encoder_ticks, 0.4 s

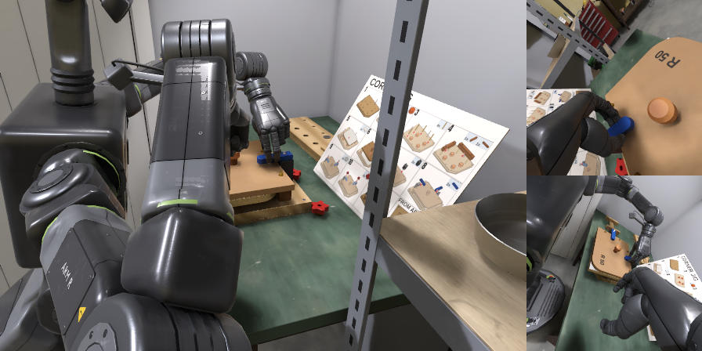R joints 117 74 -57 137 132 -81 5, 242 -181 224, 0 0 -100, 34 94 0, 35, tips 15 12 124, 15 81 125, 6 43 75, -10 40 67, -21 39 59. L joints 109 52 -88 117 109 -58 -29, 426 96 106, 18 -1 -98, -1 100 -1, 19, tips 17 -28 124, 23 -62 126, 7 -62 125, -10 -43 56, -21 -39 54. Torso joints 205. Base. Camera 162 -696 492, 26 84 -47, 96 -29 1
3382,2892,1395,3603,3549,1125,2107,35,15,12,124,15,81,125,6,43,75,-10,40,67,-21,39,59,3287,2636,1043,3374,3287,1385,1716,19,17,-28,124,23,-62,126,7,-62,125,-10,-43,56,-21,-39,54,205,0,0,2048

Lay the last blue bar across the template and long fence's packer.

3382,2892,1395,3603,3549,1125,2107,35,15,12,124,15,81,125,6,43,75,-10,41,66,-21,38,59,3285,2643,1044,3377,3287,1385,1712,4,18,-50,117,22,-50,122,6,-52,121,-10,-42,56,-20,-39,54,205,0,0,2048
